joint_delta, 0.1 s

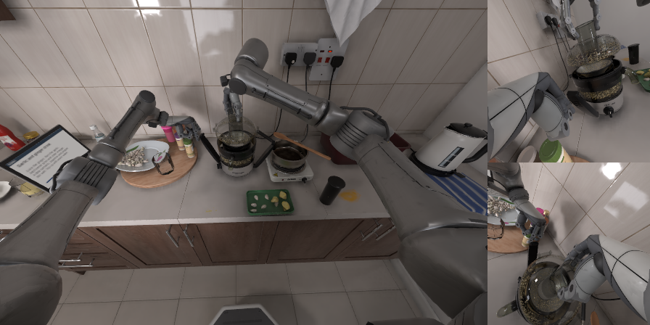R joints 79 31 -51 91 57 -83 44, 743 8 297, 0 0 -100, 91 42 0, 55, tips 12 13 134, 25 82 136, 7 86 135, -11 81 131. L joints 61 35 -24 54 100 -76 -42, 792 187 155, -10 -41 -90, -47 82 -32, 0, tips 22 -47 87, 19 -52 135, 7 -47 80, -11 -44 72. Torso joints 797. Base. Head -3 43. Camera 141 -3 601, 73 -4 -69, -5 -100 0

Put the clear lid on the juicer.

R500493498483507496499485t502538491i498478495m500488498r500495499 L502498500497500499496500t500500500i500500500m500501500r500500501 B500500500
